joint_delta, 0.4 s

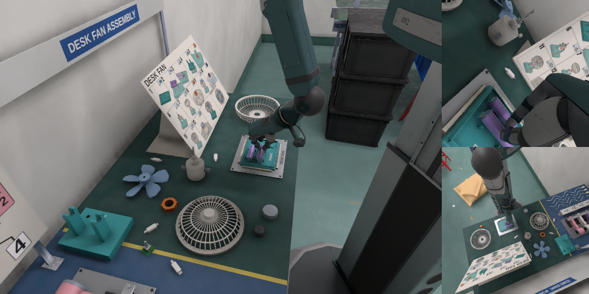R joints 52 88 117 -65 -27, 274 -275 58, -15 -25 -96, 86 -51 0, 0, tips 15 38 124, 16 54 126, 7 44 75. Torso joints 939. Base. Camera 543 352 608, -17 -76 -63, -97 25 -4

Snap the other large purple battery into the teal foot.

R500510490500500500t502517494i504482493m500500498 B500500500
